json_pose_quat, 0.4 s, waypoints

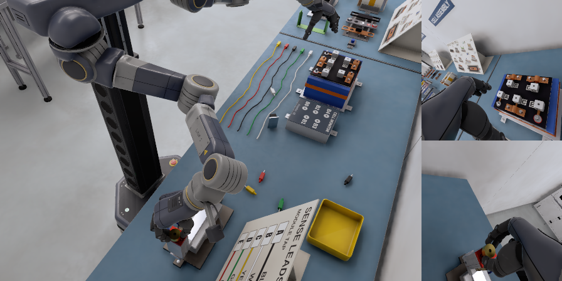R 487 -370 171, 0 0 -100, -75 -66 0, 21, tips 15 28 124, 24 64 126, 6 64 125, -10 40 65, -22 39 59. L 441 510 231, 8 1 -100, -59 -81 -6, 96, tips 15 12 123, 21 -106 124, 4 -106 125, -13 -107 122, -28 -104 102. Base. Camera 754 -587 902, -38 52 -76, 81 59 -1
{"right": {"position": [0.487, -0.370, 0.171], "rotation": [0.000, -0.911, 0.413, -0.002], "gripper": 0.021, "thumb": [0.015, 0.028, 0.124], "index": [0.024, 0.064, 0.126], "middle": [0.006, 0.064, 0.125], "ring": [-0.010, 0.040, 0.065], "little": [-0.022, 0.039, 0.059]}, "left": {"position": [0.441, 0.510, 0.231], "rotation": [0.018, -0.949, 0.312, -0.038], "gripper": 0.096, "thumb": [0.015, 0.012, 0.123], "index": [0.021, -0.106, 0.124], "middle": [0.004, -0.106, 0.125], "ring": [-0.013, -0.107, 0.122], "little": [-0.028, -0.104, 0.102]}, "base": [0.000, 0.000, 0.000]}

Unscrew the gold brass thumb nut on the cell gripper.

{"right": {"rotation": [-0.001, -0.917, 0.400, -0.001], "gripper": 0.004, "thumb": [0.018, 0.059, 0.112], "index": [0.022, 0.048, 0.120], "middle": [0.006, 0.050, 0.118], "ring": [-0.010, 0.040, 0.061], "little": [-0.020, 0.040, 0.055]}, "left": {"position": [0.441, 0.510, 0.232], "rotation": [0.019, -0.949, 0.311, -0.038]}}
